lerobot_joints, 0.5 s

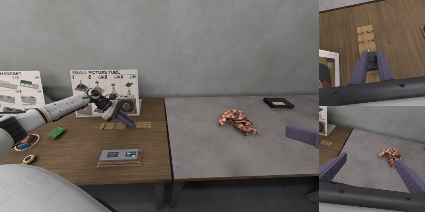R joints 49 67 -10 142 -97 78 30, 426 -186 370, 70 46 -54, 56 -83 1, 128. L joints 28 68 -35 76 -70 66 -75, 493 401 30, 28 -56 -78, -89 -45 0, 23. Torso joints 347. Base. Head 27 39. Camera 146 39 547, 69 35 -63, 45 -89 0
{"right_j1.pos": 49.2, "right_j2.pos": 67.1, "right_j3.pos": -10.3, "right_j4.pos": 141.9, "right_j5.pos": -97.3, "right_j6.pos": 78.2, "right_j7.pos": 30.2, "right_grip.pos": 100, "left_j1.pos": 28.1, "left_j2.pos": 67.8, "left_j3.pos": -35.3, "left_j4.pos": 76.2, "left_j5.pos": -69.9, "left_j6.pos": 66.2, "left_j7.pos": -75.2, "left_grip.pos": 18, "t1.pos": 346.9, "forward.pos": 0.0, "left.pos": 0.0, "turn_left.pos": 0.0, "pan.pos": 27.0, "tilt.pos": 39.0}

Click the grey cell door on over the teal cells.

{"right_j1.pos": 49.1, "right_j2.pos": 67.2, "right_j3.pos": -10.1, "right_j4.pos": 141.9, "right_j5.pos": -97.2, "right_j6.pos": 78.1, "right_j7.pos": 30.2, "right_grip.pos": 100, "left_j1.pos": 27.3, "left_j2.pos": 71.0, "left_j3.pos": -34.1, "left_j4.pos": 80.5, "left_j5.pos": -68.0, "left_j6.pos": 66.1, "left_j7.pos": -72.8, "left_grip.pos": 5, "t1.pos": 346.9, "forward.pos": -0.2, "left.pos": 0.0, "turn_left.pos": 0.0, "pan.pos": 27.1, "tilt.pos": 38.9}
